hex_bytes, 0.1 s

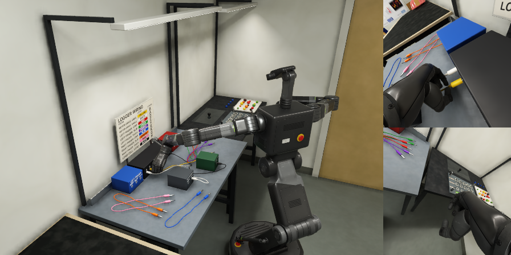R 585 948 2111, 0 100 0, -67 0 74, 16, tips 17 25 106, 17 69 108, 6 43 74, -10 40 66, -22 39 60. L -239 1094 1652, -16 98 13, 42 -6 91, 0, tips 18 -37 107, 19 -56 108, 7 -43 74, -10 -40 66, -22 -39 60. Base. Camera 1947, 0 43 90, 100 1 0

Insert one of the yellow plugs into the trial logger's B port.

800800800800800800D6080080080080080080080080080080080080080080080082980A80C800800800FEB7FE7F67F3800800800800800800800800800800800800800800800
